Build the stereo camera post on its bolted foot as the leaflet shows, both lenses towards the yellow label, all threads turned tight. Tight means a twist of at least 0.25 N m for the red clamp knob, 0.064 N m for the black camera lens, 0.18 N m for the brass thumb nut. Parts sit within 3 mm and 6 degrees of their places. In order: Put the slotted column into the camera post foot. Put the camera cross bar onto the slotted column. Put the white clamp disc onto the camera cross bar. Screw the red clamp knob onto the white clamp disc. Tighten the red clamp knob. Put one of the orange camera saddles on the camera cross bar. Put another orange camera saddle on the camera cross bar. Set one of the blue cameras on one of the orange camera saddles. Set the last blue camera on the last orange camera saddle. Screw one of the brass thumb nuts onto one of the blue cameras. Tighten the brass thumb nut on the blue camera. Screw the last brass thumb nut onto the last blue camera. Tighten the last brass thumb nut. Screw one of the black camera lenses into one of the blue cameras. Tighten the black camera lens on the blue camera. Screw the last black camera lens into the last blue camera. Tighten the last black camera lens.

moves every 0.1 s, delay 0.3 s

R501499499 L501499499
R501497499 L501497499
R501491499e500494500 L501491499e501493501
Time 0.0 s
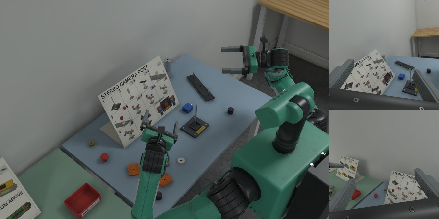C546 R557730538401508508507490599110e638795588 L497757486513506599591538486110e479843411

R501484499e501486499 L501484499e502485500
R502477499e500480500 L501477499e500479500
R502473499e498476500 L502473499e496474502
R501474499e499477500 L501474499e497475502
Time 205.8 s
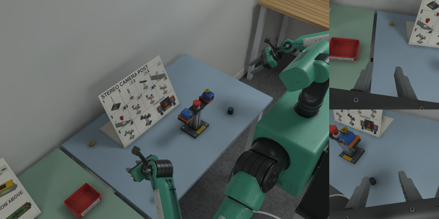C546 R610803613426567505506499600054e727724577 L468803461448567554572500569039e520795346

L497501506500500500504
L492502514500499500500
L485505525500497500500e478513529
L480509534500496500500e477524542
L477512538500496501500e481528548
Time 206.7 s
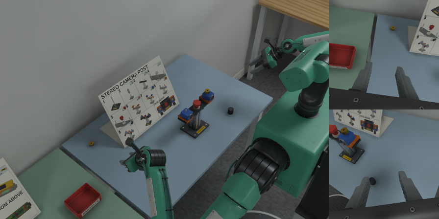C546 R610803613426567505506499600054e727724577 L457808478445567550567501574043e508806369

L474522536500496501500e496516544
L474523535500496501500e497513543
L474523534501496501500e498511543
L474525533501496501500e499509542
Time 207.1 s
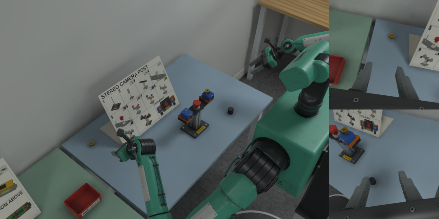C546 R610803613426567505506499600054e727724576 L446816496442566547563500578043e505814390

L474525532501495501500e500506541
L474526531501495501500e500504542
L473528531501496500500e500502542
L473530530500496500500e501500543
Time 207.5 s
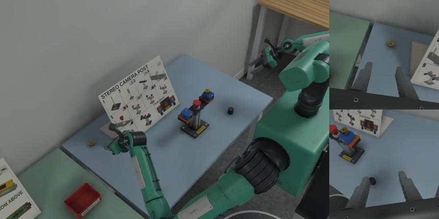C546 R610803613426567505506499600054e727724576 L434827511438566543558501581043e504818408

L474529529500496501500
L477529526501496501500
L480526521501496501500
L485520515
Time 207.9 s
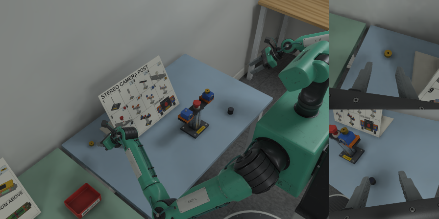C546 R610803613426567505506499600054e727724576 L422840526436566539553501585043e504817427

L491513508500498500500
L496507502
hold
hold
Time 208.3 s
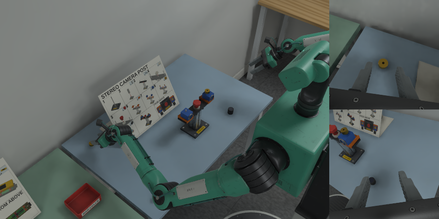C546 R610803613426567505506499600054e727724576 L414850535433565536549501587043e504814439

hold
hold
hold
L499500498
hold
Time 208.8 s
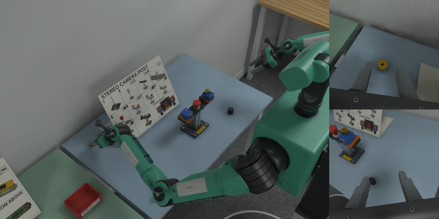C546 R610803613426567505506499600054e727724576 L414851536433565536548501588043e504814439

L500499498
hold
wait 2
L497503500
L493508503501500500500
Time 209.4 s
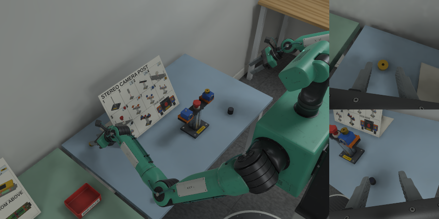C546 R610803613426567505506499600054e727724576 L414851535433565536548501588043e504814439

L488513506
L486517507
L488517505
L492515503
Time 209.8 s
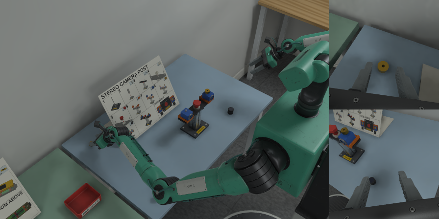C546 R610803613426567505506499600054e727724576 L410855537433565536548500588043e504812443

L496510501
L498505499
hold
L501500499
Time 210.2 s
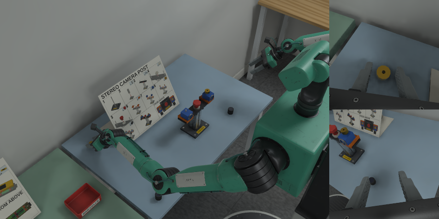C546 R610803613426567505506499600054e727724576 L406862539433565536548500588043e503809450

L501499499500500500460
L501499499500500500460
L500499499501500500460
L500499498501500500475
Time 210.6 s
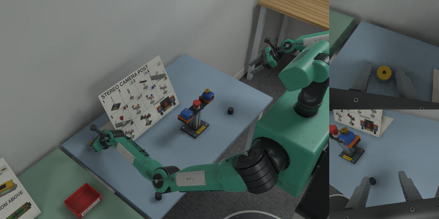C546 R610803613426567505506499600054e727724576 L406862539433565536548500588043e503809450

L501499498500500500500
hold
hold
L500499499
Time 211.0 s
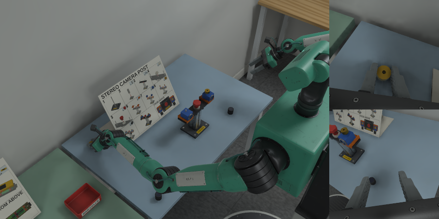C546 R610803613426567505506499600054e727724576 L406862539433564537548500588025e503809450

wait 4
L501495498
L501490498
L505483497500501500500
L511476495500503500500
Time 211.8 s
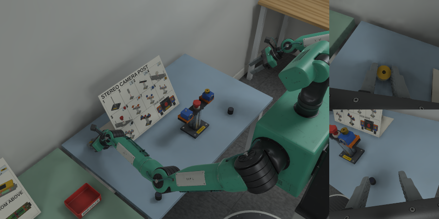C546 R610803613426567505506499600054e727724576 L406862539433565537548500588025e503809450

L519472493500506500500e501511475
L527471493501508500500
L533471493501509500500
L537471493500510500500
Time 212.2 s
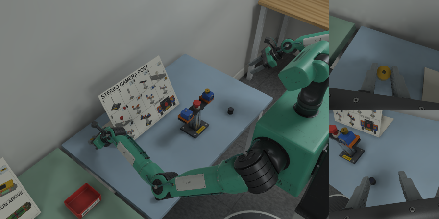C546 R610803613426567505506499600054e727724576 L411852538435565539552501585025e503812441

L539472495500510500500
L541473496500510500500
L542476497500510500500e503505481
L543477498500510500500e503505484
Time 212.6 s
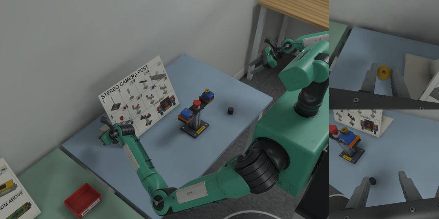C546 R610803613426567505506499600054e727724576 L427840536441564549564500577025e503817427

L546477499500510500500e502504485
L547478499500510500500e502502487
L549478500501511499500e502501489
L550479501501511499500e501501493
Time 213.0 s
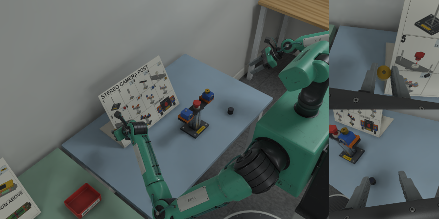C546 R610803613426567505506499600054e727724576 L446830535448564556574501567025e505819419

L551481502500511500500e501502496
L551481503500511500500e502502500
L553482504500511500500
L552484505500511500500e495495502
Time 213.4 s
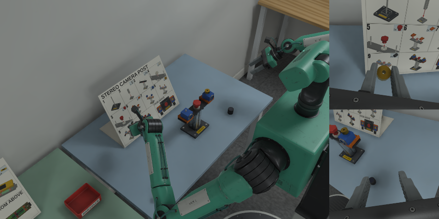C546 R610803613426567505506499600054e727724576 L468821535458564564584500554025e505820415

L552485506500511499500e490491504
L553486506500511499500e494495509
L554488508500511500500e501501514
L553489510500511500500e505504519
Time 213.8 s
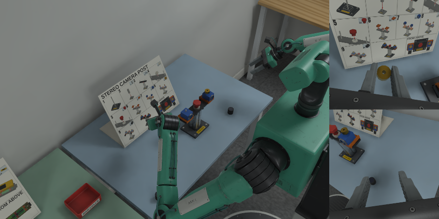C546 R611803613426567505506499600054e727724576 L491814538469564570592501540025e504818415

L550491510500510500500e506504521
L547493511501510500500e507504521
L536495509501508499500e506504517
L523497505500505499500e505502512
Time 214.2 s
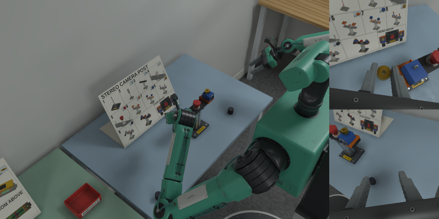C546 R611803613426567505506499600054e727724576 L514810542480565574597501525025e506819423

L512499501e502501507
Le500500502
L500499499
hold
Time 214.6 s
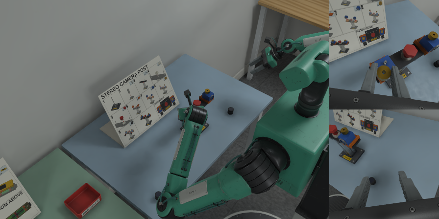C546 R610803613426567505506499600054e727724576 L525809546487565575599500517025e508821428

hold
hold
L499499503
L499500508
L498501513
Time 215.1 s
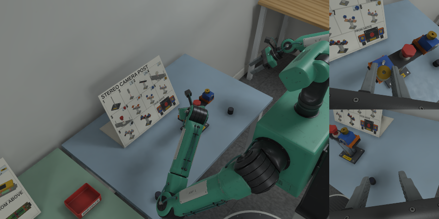C546 R611803613426567505506499600054e727724576 L525809546487565575599500517025e508820428

L497501516
L498502513
L499503508
L499504502
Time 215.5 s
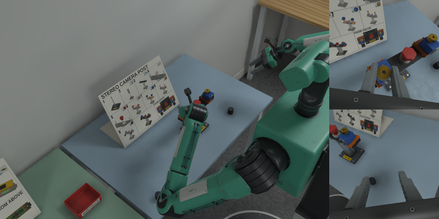C546 R611803613426567505506499600054e727724576 L525810551487565575599500517025e508820433

L499505500e496497498
L500505499e492494496
L500505498e493494497
L501504498e496497498
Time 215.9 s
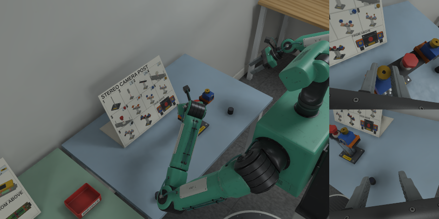C546 R611803613426567505506499600054e727724576 L524812554487565575599500517025e508819434

L500502498
hold
hold
L500500499500500500515
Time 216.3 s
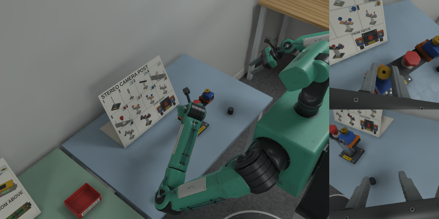C546 R610803613426567505506499600054e727724576 L524814554487564575599500517025e506818433

L500499499
hold
L500498498
L501495494
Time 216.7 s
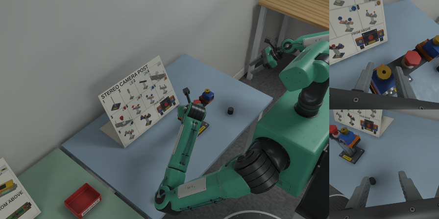C546 R611803613426567505506499600054e727724576 L524814554487565575599500517040e506818433

L501492489
L500487483
L498484476500499500500
L491485469500496500500e494497480
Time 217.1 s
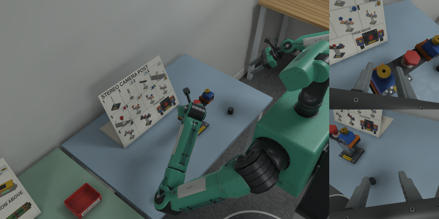C546 R611803613426567505506499600054e727724576 L524812552487564575599500517040e505817431

L483488463500494500500e494497472
L476492459500493500500e493495465
L473494458499492500500e493493461
L472496458499491500500e494491459
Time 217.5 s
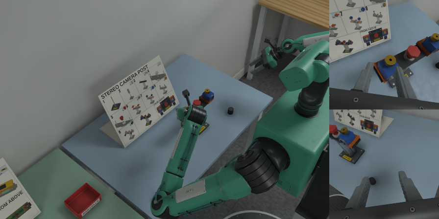C546 R611803613426567505506499600054e727724576 L520806540483564575597500522040e502816422

L471496458500491500500e495489457
L471497458500492500500e496488455
L471497457499492500500e498485454
L471497457499491500500e500482454
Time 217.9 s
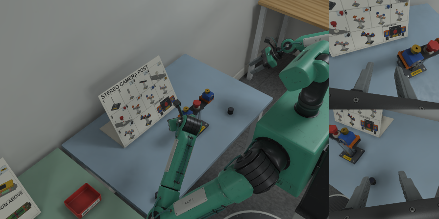C546 R610803613426567505506499600054e727724576 L508804521473565571594500535040e499812403

L472498457500491500500e502478453
L471499457500491500500e503475451
L471498457499492500500e505471452
L472498457499492500500
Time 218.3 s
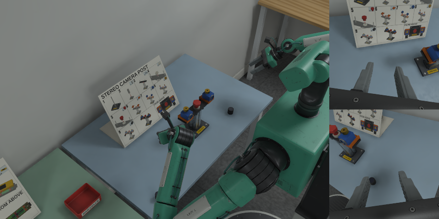C546 R610803613426567505506499600054e727724576 L495803503465565567589501546040e499804382

L472498457500491500500
L471499457500491500500
L472499457499492499500e509447458
L475499462499492500500e507444466
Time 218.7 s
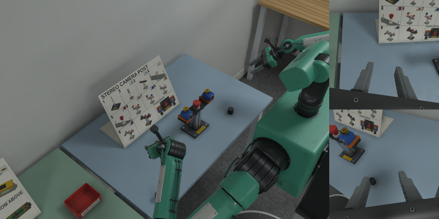C546 R610803613426567505506499600054e727724576 L482802484456566562582501557040e501788360

L478499466500493500500e504431476
L482499472500494500500e499420486
Re499501501 L488499480e496424498
L493499487499498500500e497449504
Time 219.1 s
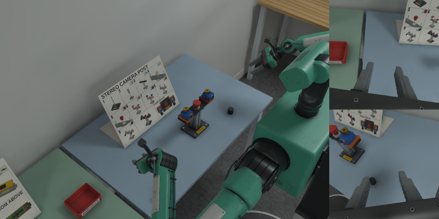C546 R610803613426567505506499600054e727724576 L471802468450566556575501566040e504760344

Le499480503
L500500497
hold
hold
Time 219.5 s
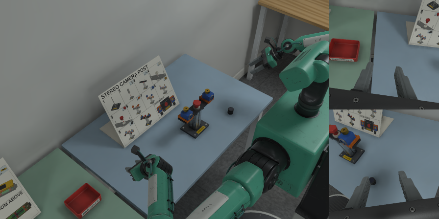C546 R610803613426567505506499600054e727724576 L467802462448567553572501569040e503737344

R500499499
R498498499499500501500
R494496497498501503500
R490493496498502506500
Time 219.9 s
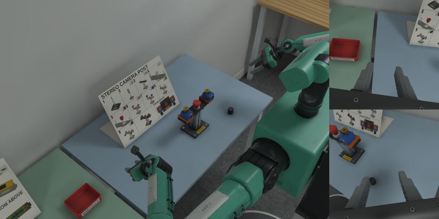C546 R610803613426567505506499600054e727724576 L467802462448567554572501569040e503737344

R485490495497503508500e498505504
R481488495495505509500e496506506
R478486494493506511500e495510507
R476483495492507513500e496513507
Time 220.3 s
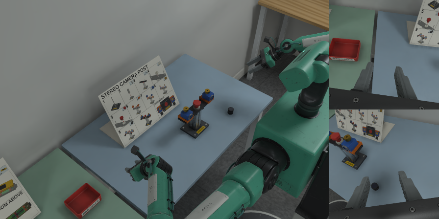C546 R605800612421561505509503600054e726726577 L467802462448567553572501569040e503737344

R475481496491508514500e495514508
R475481497490510514500
R475481498489512514500
R476482501487513513500
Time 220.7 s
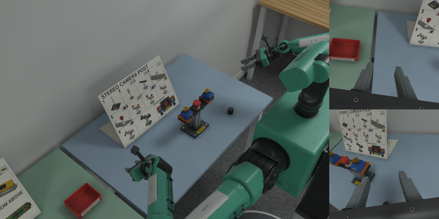C546 R595794610412547507517518597054e725731580 L467802462448567553572501569040e503737344

R476485505486514512500e490522512
R476489509485516511500e487529513
R475494514483519510500e483535515
R475502517482520507500e477538517
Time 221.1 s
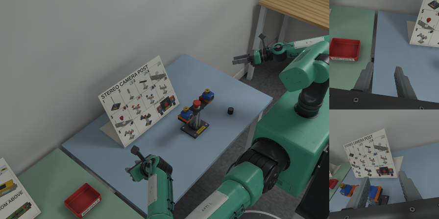C546 R583787611407531518530540587054e721740585 L467802462448567553572501569040e503737344

R473510516480519503500e471540518
R471517509479517499500e463538519
R469524499478514494500e458535519
R467527487478510490500e452534518
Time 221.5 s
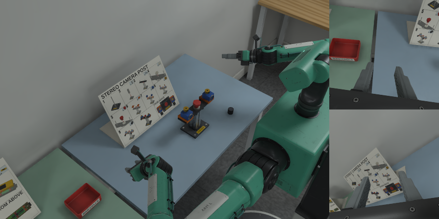C546 R572787618412529537546565561054e712756592 L467802462448567553572501569040e503737344

R466528478479506487500
R464523473483502485500
R462517470486498484500
R463511467489495483500
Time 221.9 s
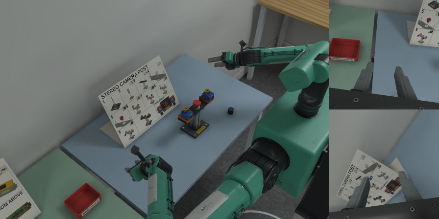C546 R557799614423553537563572529054e692770600 L467802462448567553572501569040e503737344

R465506464492492483500
R469501460493490483500e437496506
R473496456494489482500e437491503
R477492455496488482500e439488500
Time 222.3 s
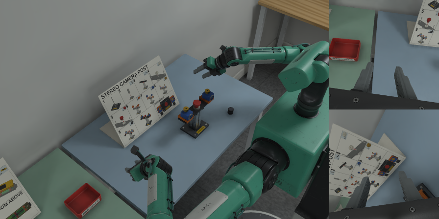C546 R540806600438576521578558522054e665776605 L467802462448567553572501569040e503737344

R481490455497486483500e442484497
R487488458498486484500e448484494
R491485460499486484500e451481492
R495484463500487485500e456481491
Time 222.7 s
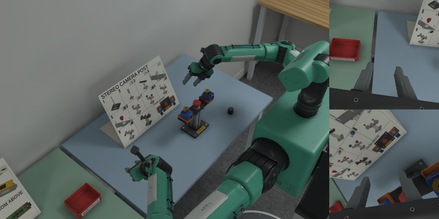C546 R529803581459591505586537534054e639770605 L466802462448567553572501569040e503736344

R498483467501488486500e461481490
R499484471501489488500e465482489
R501485475501490489500e469481489
R502486479501491490500
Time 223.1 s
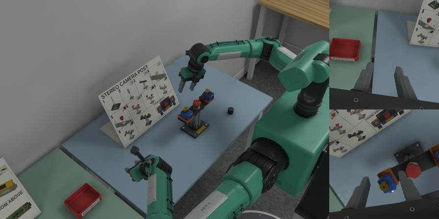C546 R525796564481598499584517551054e619762602 L466802462448567553572501569040e503736344

R503488483501492492500
R503490487501494495500
R503493490501496496500
R502495495501498497500
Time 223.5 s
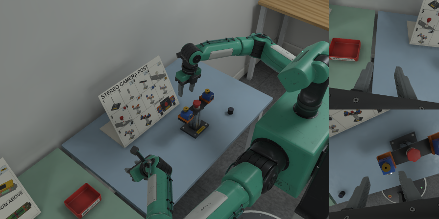C546 R525791555496600499578504562054e608755597 L466802462448567553572501569040e503736344

hold
hold
hold
hold
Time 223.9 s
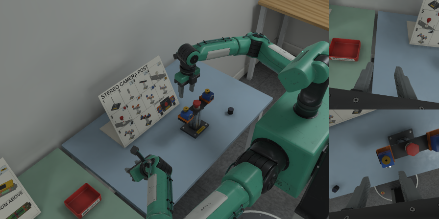C546 R525789552501600500575499566054e605753596 L466802462448567554572501569040e503736344

hold
R502499500
R503500501
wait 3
R502506501500500500490
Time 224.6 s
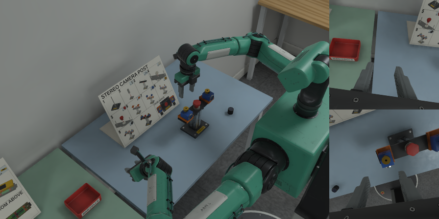C546 R526789552500600500576500566054e605753596 L466802462448567554572501569040e503736344

R502514502
R503525503e504511501
R503531503e505513501
R502527502
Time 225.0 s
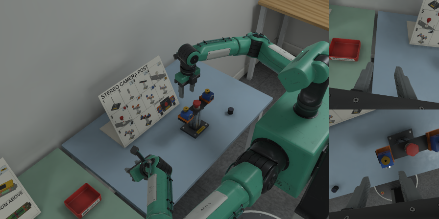C546 R526791552501600500576500566044e606755596 L466802462448567554572501569040e503736344

R502518501
R502509500
hold
hold
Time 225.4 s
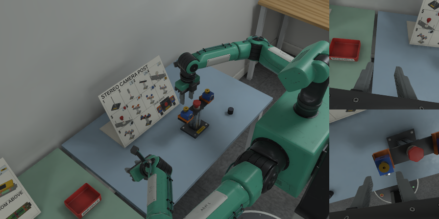C546 R526803554501600500575499566044e608760596 L466802462448567554572501569040e503736344

hold
hold
R501504501501500500500
R501509501
R502516500
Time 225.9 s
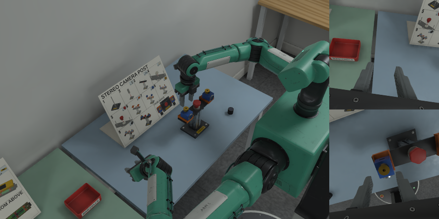C546 R526804553501600500575499566044e608760596 L466802462448567554572501569040e503736344

R502520499
R502519500
R501515500
R501510500
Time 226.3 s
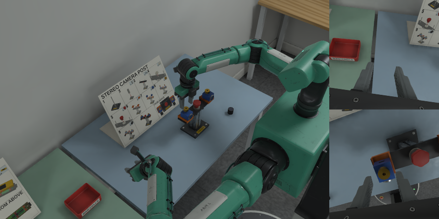C546 R526811553501600501575499566044e608764596 L466802462448567554572501569040e503736344

R502505500
R502501500
hold
R501499500500500501460
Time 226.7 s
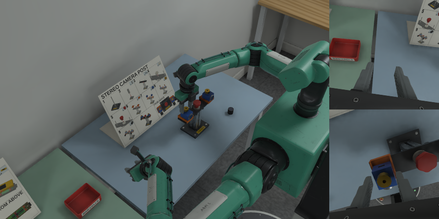C546 R526816554501600501575499566044e608766595 L466802462448567554572501569040e503736344

R501499500500500501460
R502499500500500500460
R502499500500500500476
hold
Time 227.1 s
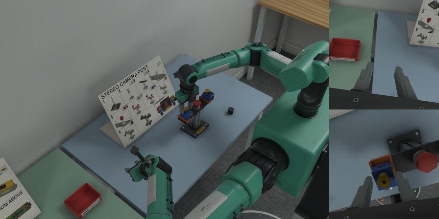C546 R526816554500600501575499566024e609767596 L466802462448567554572501569040e503736344

hold
R502500500
R502501500500504500500
R502501500500522500500
R502501500500541500500
R502501500500549500500e499506498
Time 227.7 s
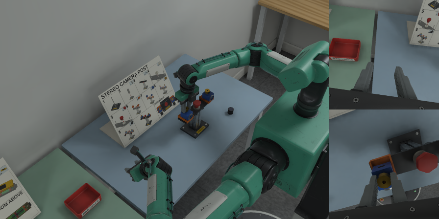C546 R526816554500600501577499564024e609767596 L466802462448567554572501569040e503736344

R502501500500551500500
R502501500500552500500
R502501500500552500500
R502501500500552500500
